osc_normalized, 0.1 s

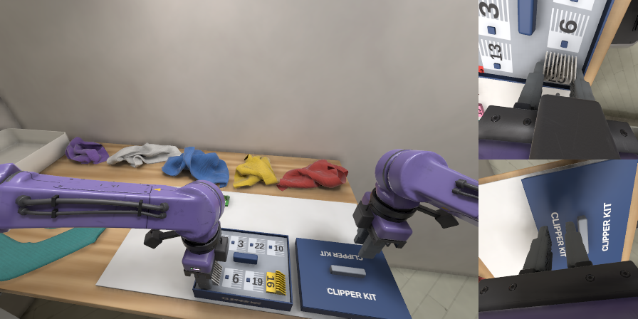R 380 -300 92, 0 0 -100, -98 20 0, 23. L 365 48 54, 0 0 -100, -98 20 0, 39. Base. Camera 137 -6 521, 80 -5 -59, -6 -100 0

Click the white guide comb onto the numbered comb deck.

[0.000, 0.000, 0.000, 0.000, 0.000, 0.000, 0.52, 0.000, 0.000, 0.000, 0.002, -0.005, 0.009, -0.15, 0.000, 0.000, 0.000]
